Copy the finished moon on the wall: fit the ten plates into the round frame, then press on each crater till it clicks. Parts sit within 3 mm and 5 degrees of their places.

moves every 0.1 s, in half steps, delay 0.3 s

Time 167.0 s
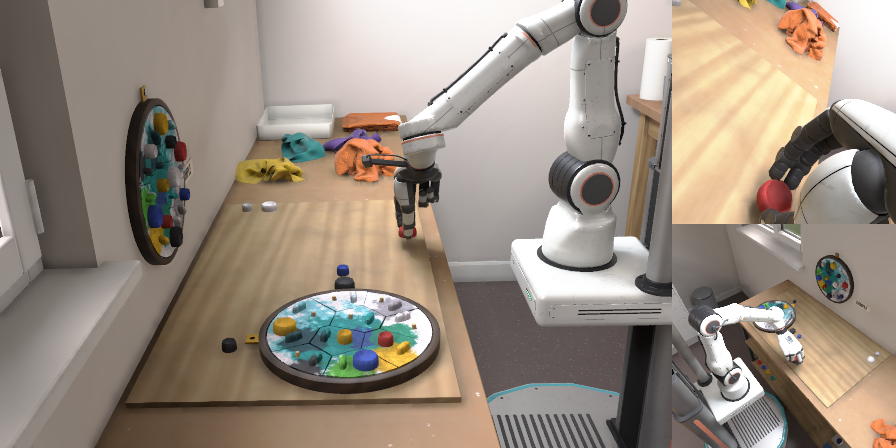C522 R533654623499600503502497600033t521539676i533593678m509594678r486558586l470557578e623536601

R435502387498492498500
R435502385498490500500
R437500387496490502500
R437500389496490502500
R437500389496490500500
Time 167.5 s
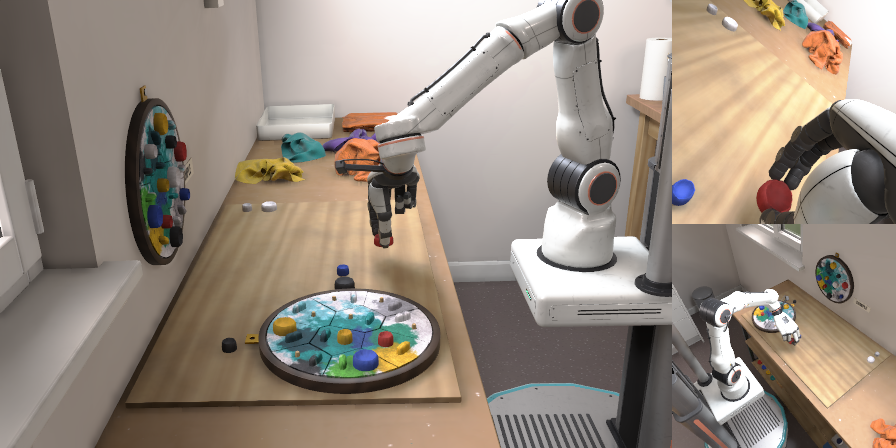C522 R516649594500600504494496600033t521539676i533593678m509594678r486558587l470557579e608538594

R437504389496490500500
R437506393498490502500
R451512416498492502500
R467516442
R484512473496496502500
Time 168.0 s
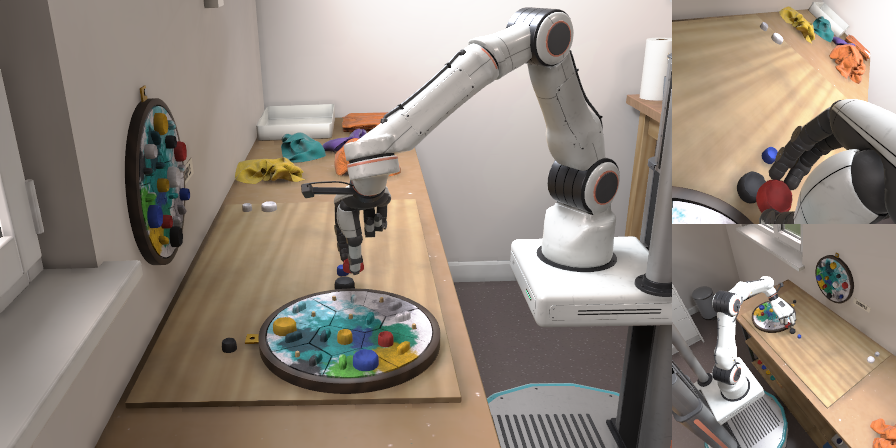C522 R499649564500600504486496599033t521539676i533593678m509594678r486558587l470557579e590547579

R495506490
R500502500
hold
hold
hold
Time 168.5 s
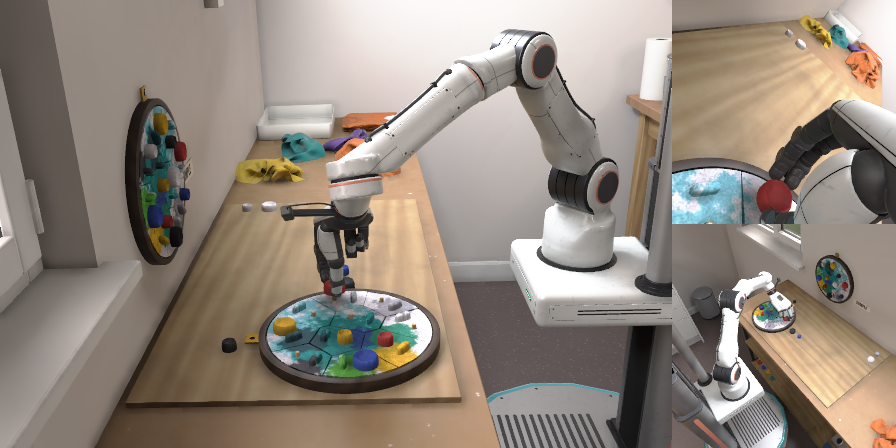C522 R491653550499600504481496598033t521539676i533593678m509594678r486558587l470557579e582554571

R502500502i500498499r500500501l500500501
R500504502
R500506500r500500501
R502506500l501500501
R502510502r500500501
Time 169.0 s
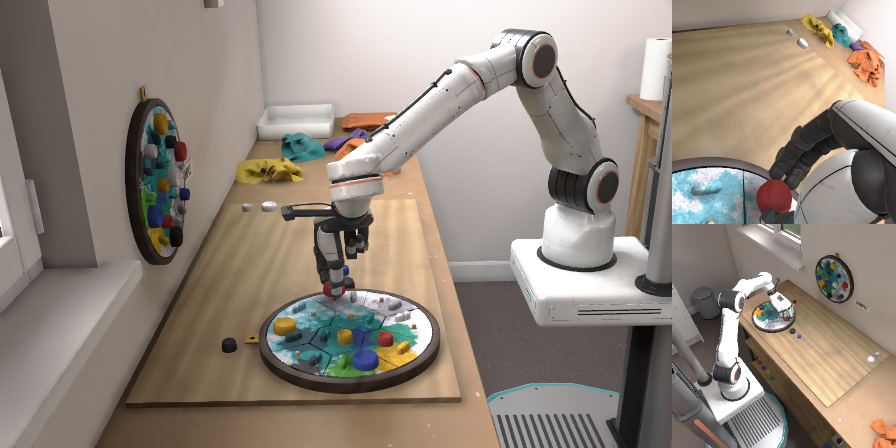C522 R491653550499600503481497598033t521539676i533593678m509594678r486558588l469557579e583554571

R502514502
R500520502
R502522502
R502520502
R502524502
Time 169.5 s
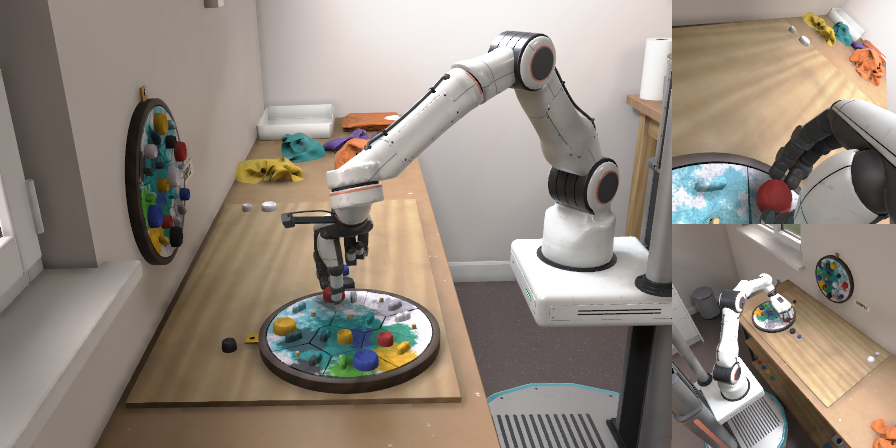C522 R491657549499600503481497598033t521539676i534593677m509594678r486558589l470557580e582555570

Rt501508498i500496499
hold
R504510502t502510499m500494499r500500499l500500499
R504498502
R502496502t501512498i499495500r500500498
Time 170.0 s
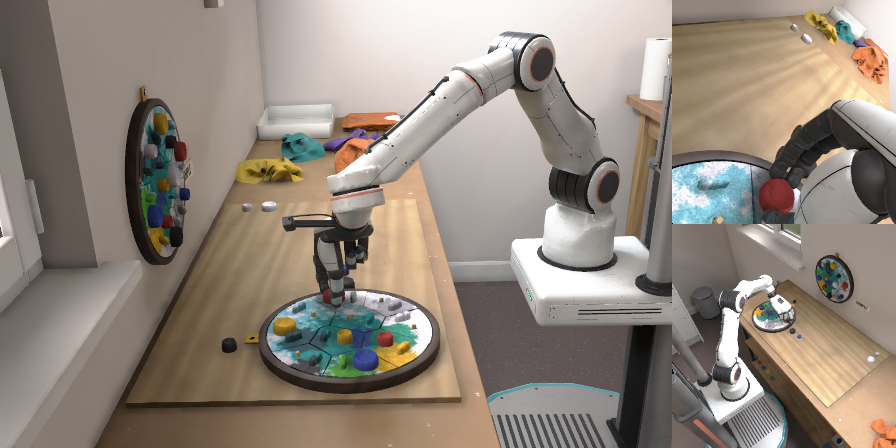C522 R491658549498600502481497598034t520539676i534593677m509595677r486558589l470557580e581555570

hold
Rt501514496i499494499m499493498l501500499
hold
Rt501515496i499493498m500492497r500501498l501501498
R502508502
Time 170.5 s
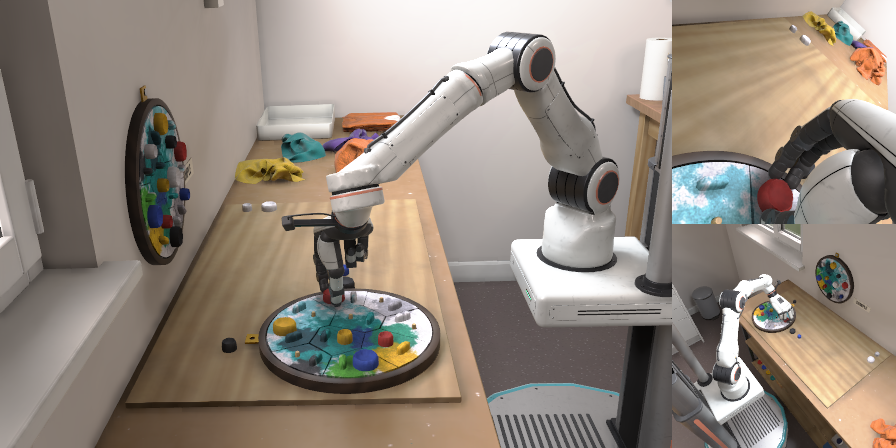C522 R491657549499600503481497598033t521539677i534593678m509594678r486558587l469557579e581555570

R502512502
R502518502t501516496
R502522502t502518495i498492498
R504528502m499491497r499500499
R504532504t503519495l500500499
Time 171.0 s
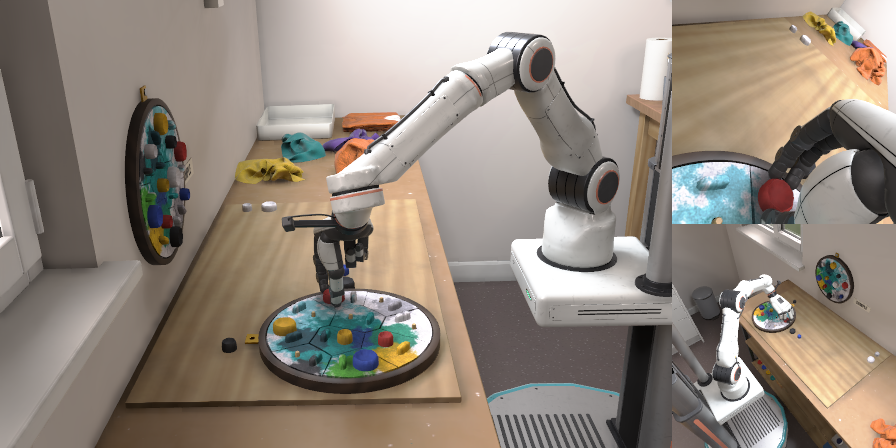C522 R491658550498600503481497598033t521539676i534593678m509594677r486559585l470558577e581555570

R504534504
R504530504t503521495i499490498m500489497r500501499
R504514502
R504498502t503523494i499489497m500488497r500501499l501500499
R502496502
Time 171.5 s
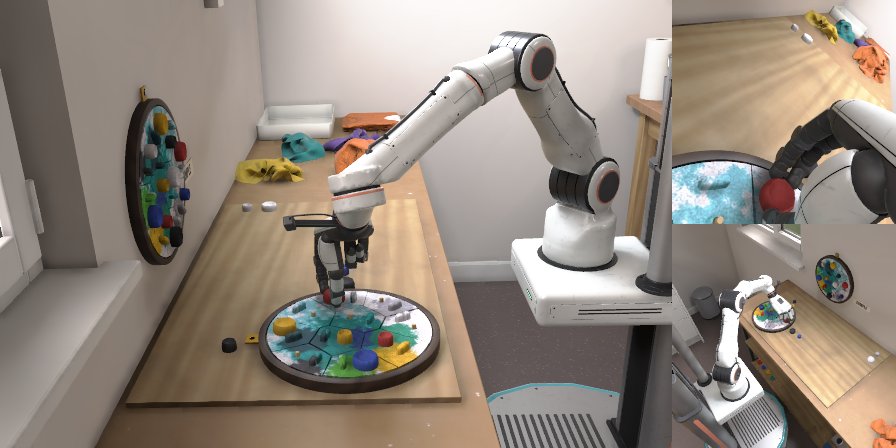C522 R491658549497600502481498598033t520540676i533593678m508595677r486559585l469558577e581555570

Rt503524493i498488497m500488496r500500498l500501499
Rt503521494i498491497m500489496
Rt502516496i498493498m500491497
Rt501510498i499496499m500494498r500500501l501500500
R502500504t500503499i500498500m500498499
R502498502t500500499i501500500m500501500r500501500l500499500
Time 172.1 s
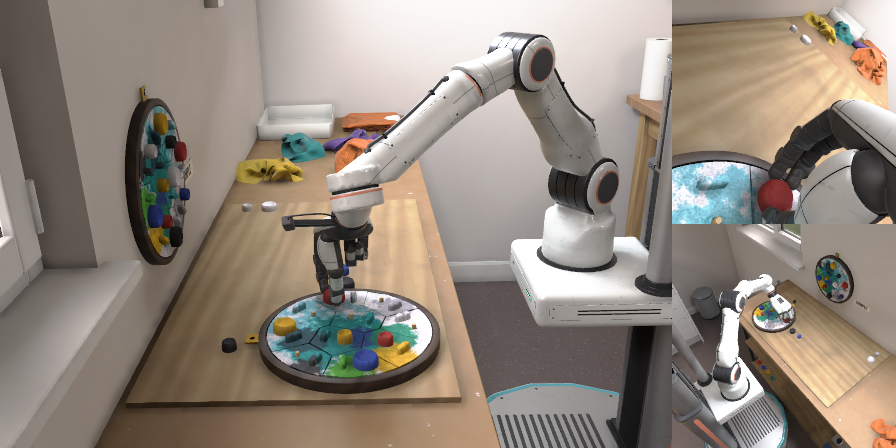C522 R491658549499600503481497598031t521541676i534592677m509594678r486559582l469559575e581555570

R502498502t500500499i500501500r500500499l499500500
R502496502t500499500i500502500m500502500
R502492502t500499500i500502500m500502500l501500500
R502486504t500495501i500506500m500505500r500499502l501499502
R501474508t501493501i500507500m500506500r500498506l502498504
R497464518m500505500r500499506l501498504
R486466551500498500500i499503500r500499506l501498504
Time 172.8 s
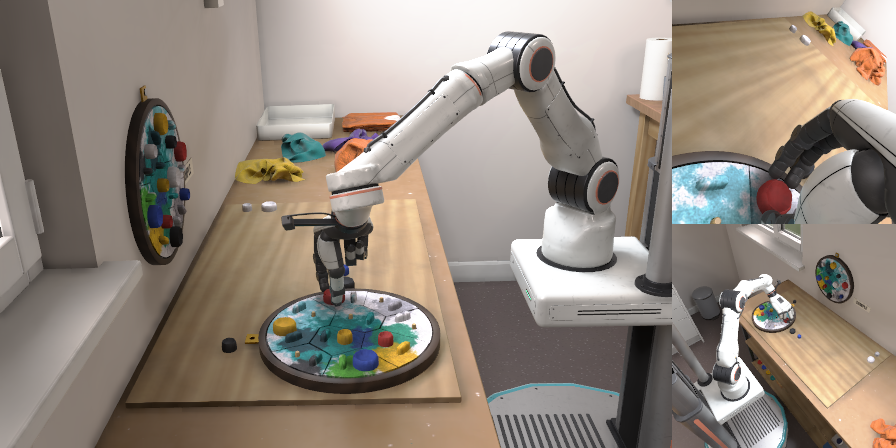C522 R491657550499600503481497598037t520538676i534595678m509596678r486559582l468558575e581555570

R475474586500496500500r500499504l501499504
R469486611500496500500t500499500i500501500r500500503
R465494617500496500500r500500503l500500502
R465500619500496500500l500500502
R465498621500496502500
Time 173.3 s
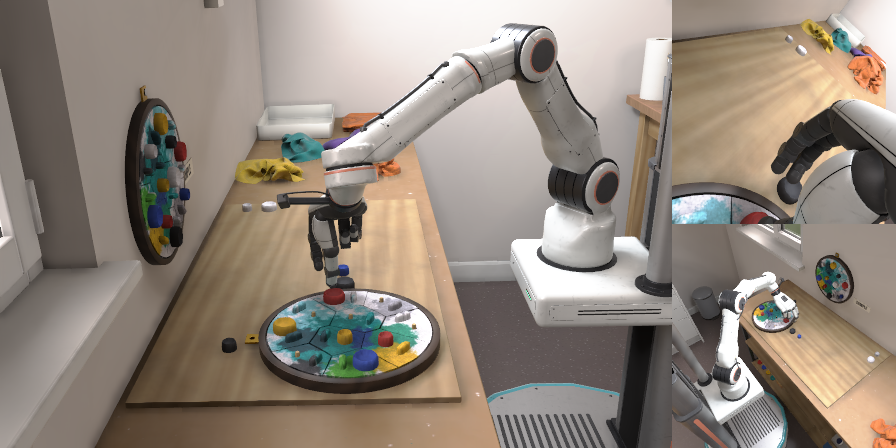C522 R488650560499600503480497598050t521531677i533602678m509603678r486557591l470555582e583551576

R465498621502496502500
R465498621502496502500
R465500621502494502500
R466498623
R465498621502496502500
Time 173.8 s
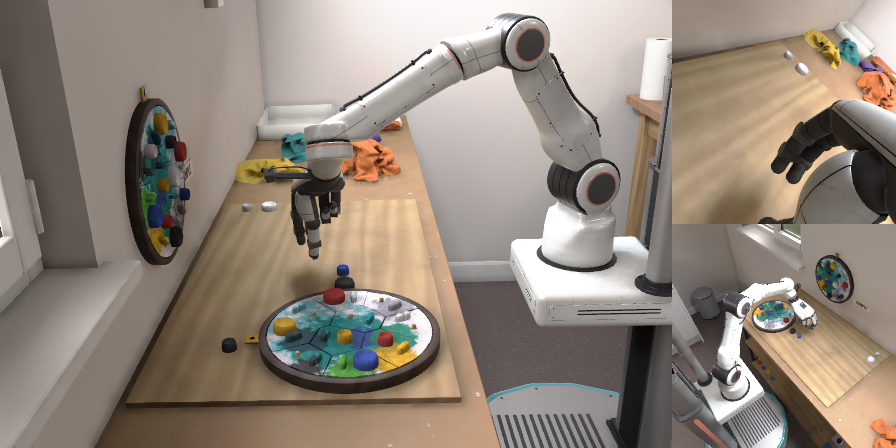C522 R477649592499600502476498597051t521530677i534603678m509603678r486557594l470555584e583549588

R465500619502496502500
R463500621502496504500
R464500623502496504500
R463498621500494502500
R463498621
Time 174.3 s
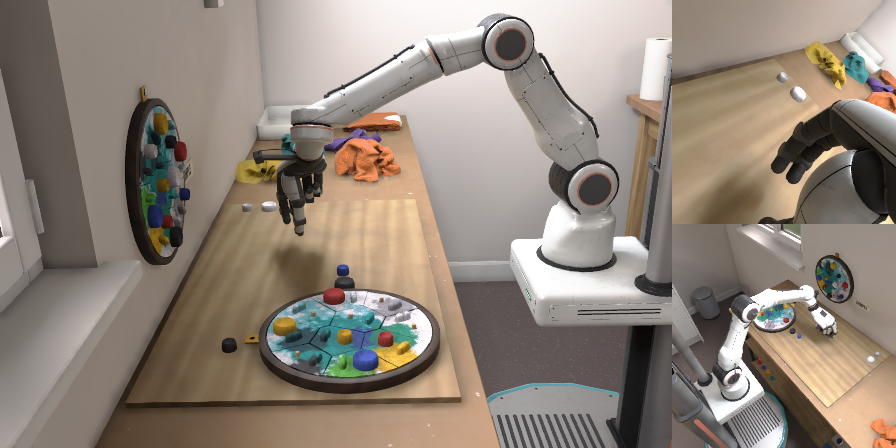C522 R468649625500600502471498596051t521530677i534603678m509603678r486557594l470555584e579550599

R463500621502496504500
R463500621502496504500
R465500619502496502500
R463500619502494502500
R463508617502494504500
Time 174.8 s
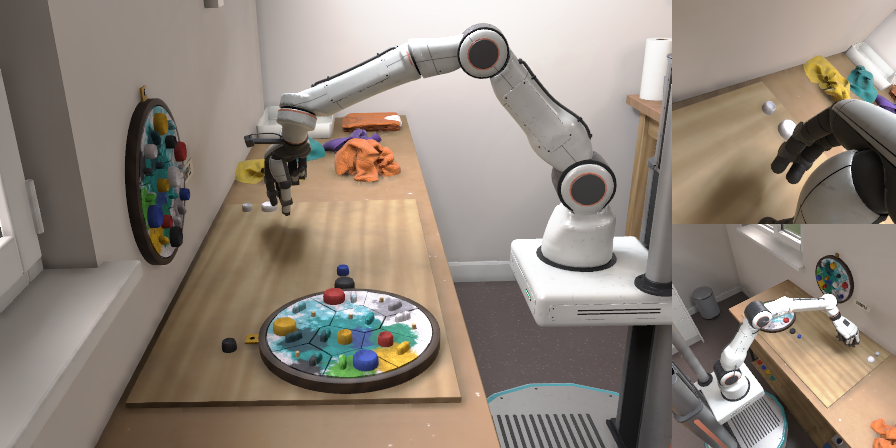C522 R457649658499600502467498594051t521530677i534603678m509603678r486557594l470555584e571556611

R466518609502496504500
R476530580
R486534547
R494524521
R498512504
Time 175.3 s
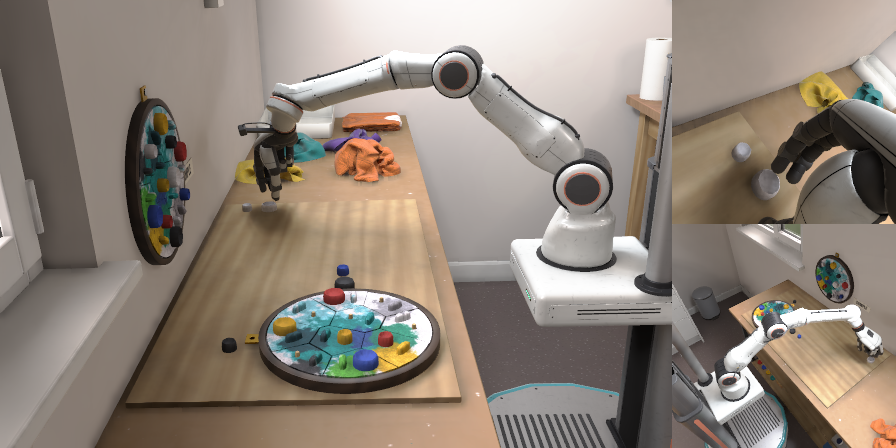C522 R448651690500600502462498593051t521530677i534603678m509603678r486557594l470555584e561570625

R500502498502498502500
hold
hold
hold
hold
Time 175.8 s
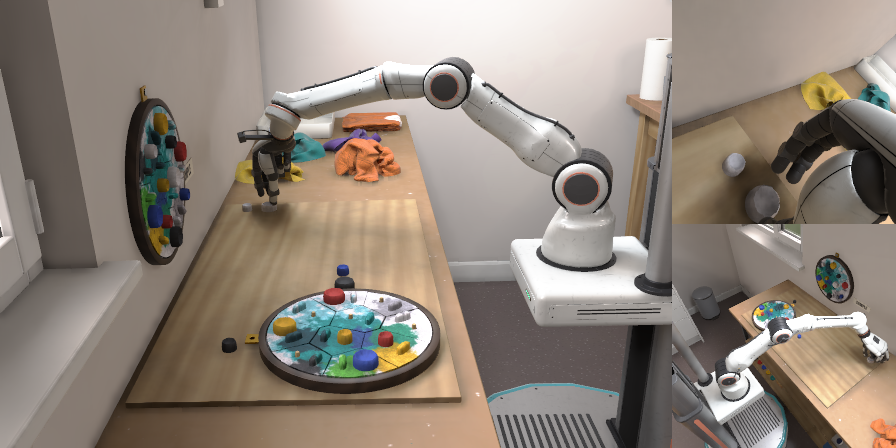C522 R446657696499600503462497592051t521530677i534603678m509603678r486557594l470555584e558575629

hold
R502498496
hold
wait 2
R500508498t500506500i500495500m500495500
R498520496
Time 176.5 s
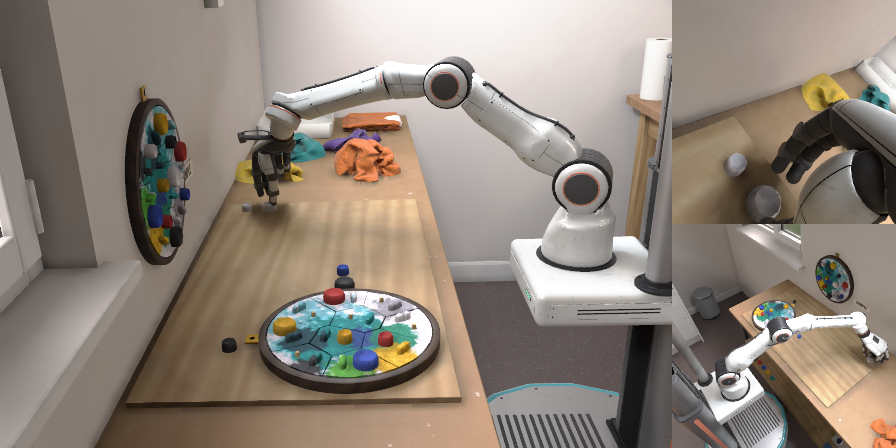C522 R445657696498600503461497592051t521530677i534603678m509603678r486557594l470555584e558574628

R500528496t500505500i500495500m500495500
R502524498t500505500i500495500m500495500
R502514500t500504500i500495500m500495500
R502506500t500501500i500495500m500495500
Rt500503499i500499500m500499500
Rt501511497i499497499m500497498r500500497l500501498
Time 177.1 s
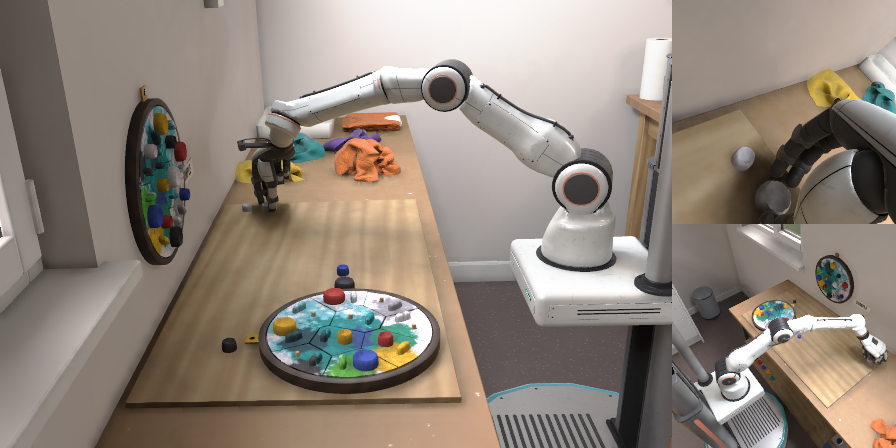C522 R445662695499600503461497592038t521537677i534596678m509596678r486557594l470555584e557576628

Rt501517496i499495498m500494497r500500496l501501496
Rt501518495i499493498m500492497r500500496
Rt501517496r500500496l501501496
Rr500500496l501501496
Rr499500496
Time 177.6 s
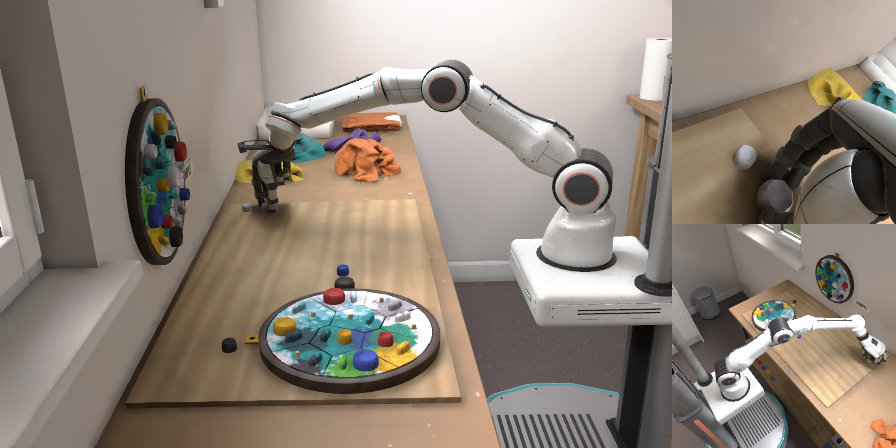C522 R445663695498600503461496592033t521539676i534593678m509594677r486557591l470556581e557576628

Rr499501496l500501497
hold
R502496500r500501496l500501497
R502488500
R504470498r500501497l500501498
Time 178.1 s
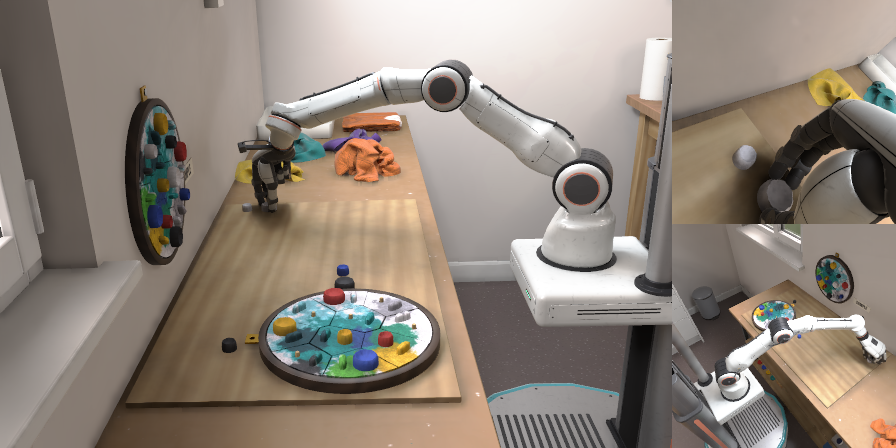C522 R445663695498600503461496592032t521540676i534593678m509594677r486557584l470558576e557576628

R505452488500502502500
R516438455500504502500i499493498r499502499l500501499
R528442420500506500500
R536458393500508498500r500502499
R539484381500508498500
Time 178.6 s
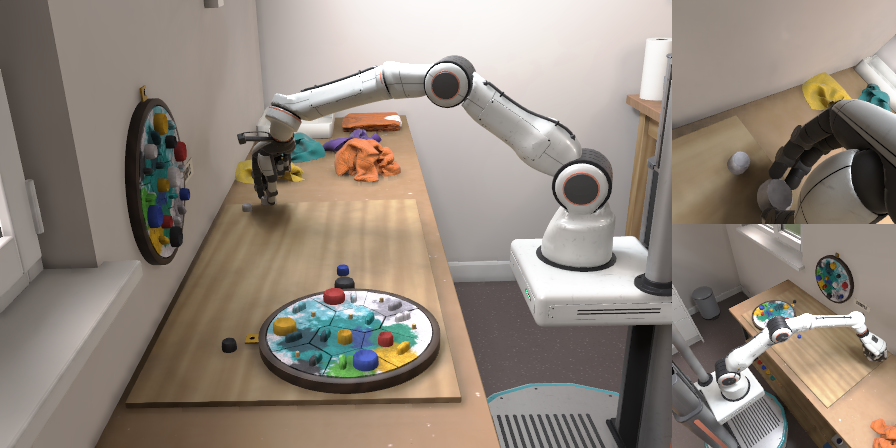C522 R446656693497600503463496593031t521541676i534593678m509594677r486559580l469559573e559574627

R542498374500508498500
R542500374500510498500
R542498374498510496500
R542498374498508496500
R542498374498508496500
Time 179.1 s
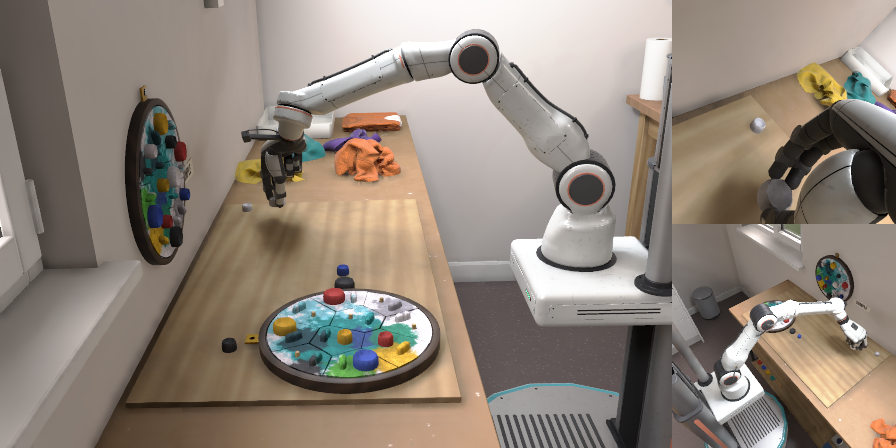C522 R455649664497600504469495595031t521541676i534593677m509594677r486561580l469560572e569558614

R542500372498510496500
R542500376498510498500
R542500376498508498500
R544500374498508496500
R542500374498508496500
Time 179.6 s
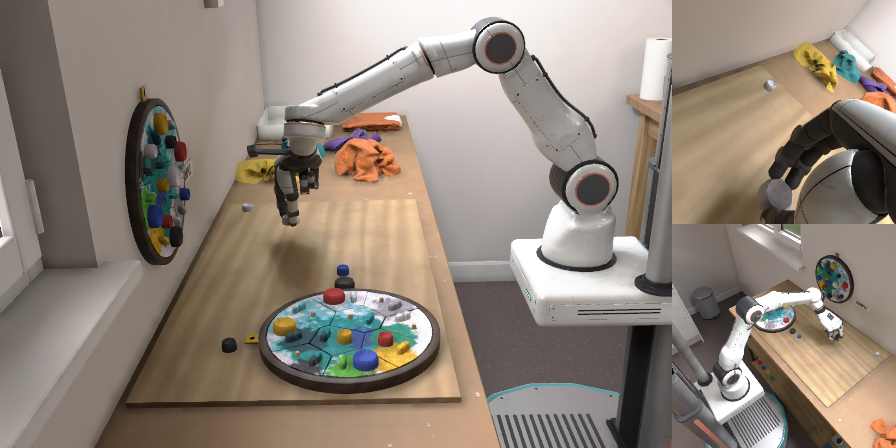C522 R466649630498600504478496597031t521541676i534593677m509594677r486561580l469560572e576551601

R542500374498510498500
R542500376498510498500
R542500376498508496500
R542500376498508496500
R542500374498508498500
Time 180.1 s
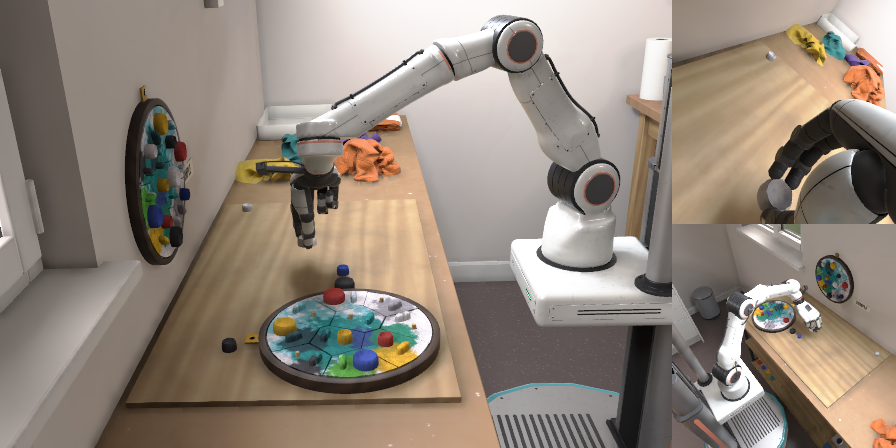C522 R477649596497600504487496599031t521541676i534593677m509594677r486561580l469560572e581550589

R542500374498508498500
R541500378498508498500
R540500376498510498500
R542502376498510498500
R541506382496508498500
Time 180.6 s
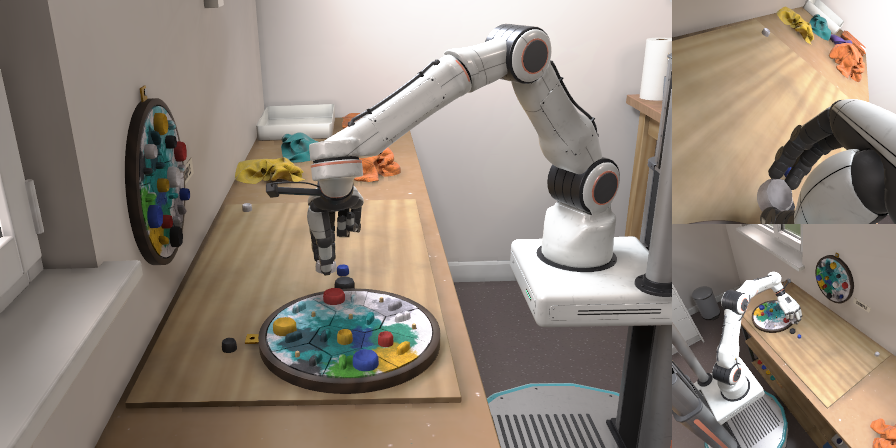C522 R488649563499600504494496600031t521541676i534593677m509594677r486561580l469560572e581552577

R533512409496506498500
R523516438498504498500
R512514469
R505508488
hold
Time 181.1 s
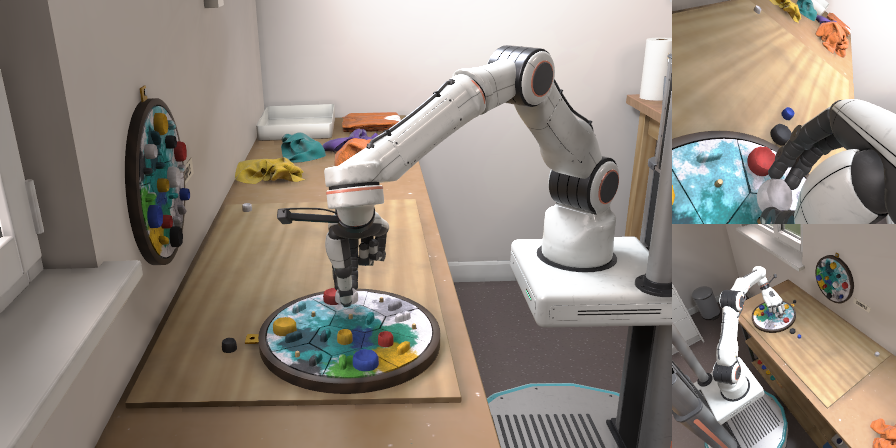C522 R498651534499600504502496600031t521541676i534593677m509594677r486561580l469560572e579560563

hold
R502498502498500500500
hold
Rt502519495i498491498m500490497
R502500500t503529490i497486496m499485494
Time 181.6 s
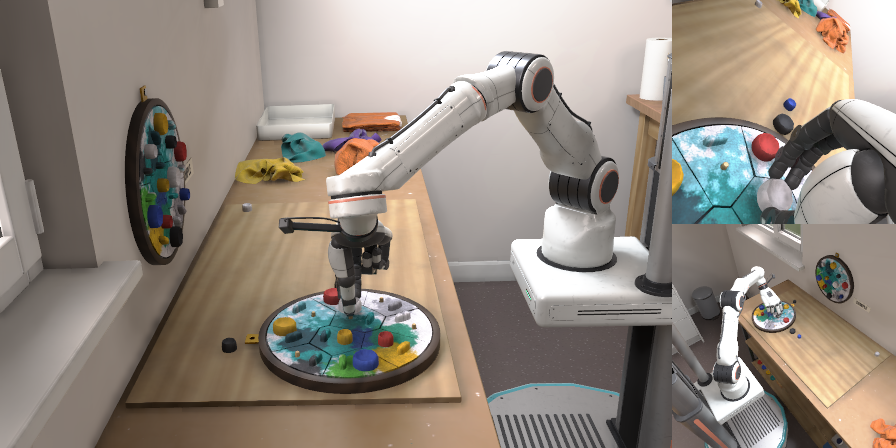C522 R499653531500600503502497600031t521541676i534593677m509594677r486561580l469560572e579562560

R502504498t504531490i497485496m499484494
R502506500t504532489i498483495m499483493
R502506502
R502510502t502525492i498487496m500487495r499501499l500500499
R502514502t502522494i498489497m500489496
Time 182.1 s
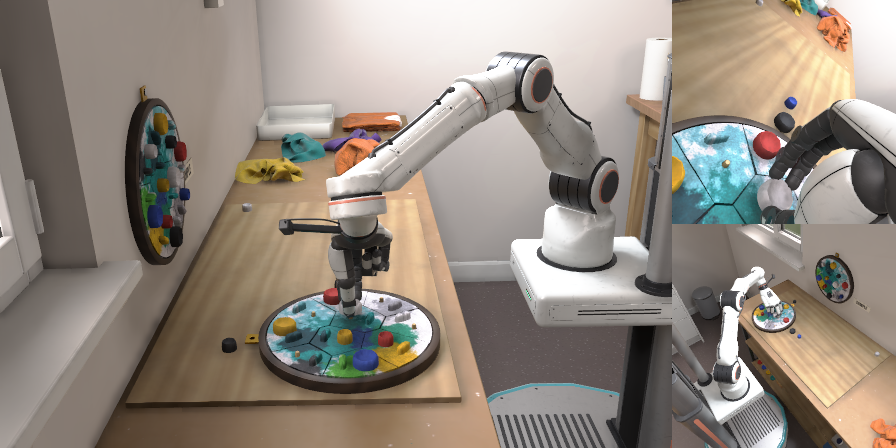C522 R499654530500600503503497600030t522542676i533593678m508593677r486561580l469560572e579562560

R502518502
R502524502t502524493i498488497m500488496l501500500
R502532502t503529491i498487496m500487496
R502538502t503528491l501500501
R502544502t502524493i499490497m501489497r500500501l501499501
